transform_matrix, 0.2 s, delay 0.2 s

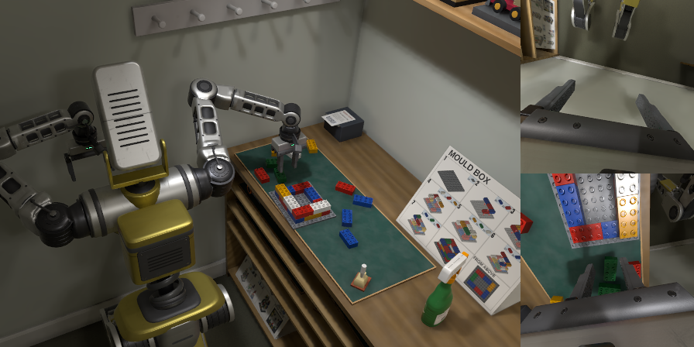R 188 -544 93, 0 0 -100, -2 100 0, 46. L 333 73 175, 0 0 -100, 0 100 0, 110. Base. Camera -1031 236 1216, 68 -38 -63, -46 -89 3
right matrix: -1.000 -0.023 -0.002 0.188 -0.023 1.000 -0.001 -0.544 0.002 -0.001 -1.000 0.093; gripper: 0.046
left matrix: -1.000 0.000 0.000 0.333 0.000 1.000 -0.001 0.073 0.000 -0.001 -1.000 0.175; gripper: 0.110
base: 0.000 0.000 0.000

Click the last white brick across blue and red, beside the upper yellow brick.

right matrix: -0.987 -0.161 0.001 0.288 -0.161 0.987 -0.001 -0.620 -0.001 -0.001 -1.000 0.087
